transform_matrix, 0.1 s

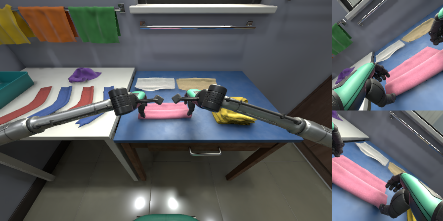R 581 -102 813, 18 8 -98, 98 4 18, 48, tips 15 15 124, 21 78 125, 4 78 125, -12 79 122, -28 80 109. L 570 100 812, 18 -6 -98, -98 -4 -18, 47, tips 15 -16 125, 21 -78 126, 4 -78 125, -13 -79 122, -27 -81 109. Base. Head 0 33. Camera 188 0 1205, 69 0 -72, 0 -100 0
right matrix: -0.051 0.983 0.176 0.581 0.996 0.038 0.078 -0.102 0.070 0.180 -0.981 0.813; gripper: 0.048; thumb: 0.015 0.015 0.124; index: 0.021 0.078 0.125; middle: 0.004 0.078 0.125; ring: -0.012 0.079 0.122; little: -0.028 0.080 0.109
left matrix: 0.027 -0.983 0.180 0.570 -0.997 -0.039 -0.063 0.100 0.068 -0.177 -0.982 0.812; gripper: 0.047; thumb: 0.015 -0.016 0.125; index: 0.021 -0.078 0.126; middle: 0.004 -0.078 0.125; ring: -0.013 -0.079 0.122; little: -0.027 -0.081 0.109
base: 0.000 0.000 0.000
head: -0.001 0.577

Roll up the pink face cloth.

right matrix: -0.052 0.980 0.194 0.573 0.996 0.038 0.078 -0.102 0.069 0.198 -0.978 0.802; middle: 0.004 0.079 0.125; little: -0.028 0.081 0.109
left matrix: 0.026 -0.980 0.198 0.563 -0.997 -0.039 -0.063 0.100 0.070 -0.196 -0.978 0.801; gripper: 0.048; thumb: 0.015 -0.015 0.125
